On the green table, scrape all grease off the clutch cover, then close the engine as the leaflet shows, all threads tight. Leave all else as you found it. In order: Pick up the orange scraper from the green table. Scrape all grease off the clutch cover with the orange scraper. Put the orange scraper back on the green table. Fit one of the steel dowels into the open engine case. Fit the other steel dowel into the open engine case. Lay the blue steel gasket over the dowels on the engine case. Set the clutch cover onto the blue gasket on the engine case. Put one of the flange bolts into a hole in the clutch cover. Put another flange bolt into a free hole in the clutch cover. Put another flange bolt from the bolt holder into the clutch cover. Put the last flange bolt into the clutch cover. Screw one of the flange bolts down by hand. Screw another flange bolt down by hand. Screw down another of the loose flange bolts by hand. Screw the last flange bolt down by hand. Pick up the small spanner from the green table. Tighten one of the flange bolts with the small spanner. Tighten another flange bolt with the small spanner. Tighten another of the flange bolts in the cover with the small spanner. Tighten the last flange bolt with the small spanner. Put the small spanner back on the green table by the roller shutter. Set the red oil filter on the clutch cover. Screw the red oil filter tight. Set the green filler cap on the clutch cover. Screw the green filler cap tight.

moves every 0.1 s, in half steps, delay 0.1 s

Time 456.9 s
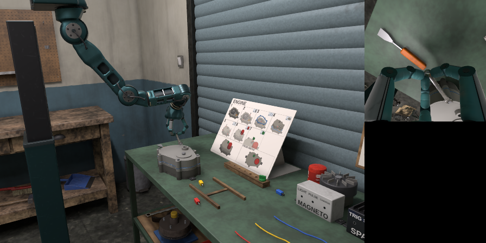C514 R486606611496600500563502423009t500489635i518510636m494504636e436546579

Rt500508495i480492486m516497487
Rt500509493i479491484m518496485
Rt500510492i477490482m519495483
Ri477490482m519495483
R504500498i477490483m519495483
R508502500i478491484m519495483
R516504501500506500500i478491483m519495483
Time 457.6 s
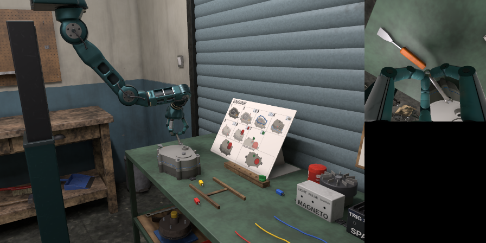C514 R486606611496600500564502423009t500489635i518510636m494504636e436546579

R526504503500518500500i478490483m519495483
R534502504500530500500i478491483m519495483
R536502502500534500500i478491484m519496484
R538500500500532498500i478491483m519496483
R536500496500532498500i478490483m519496483
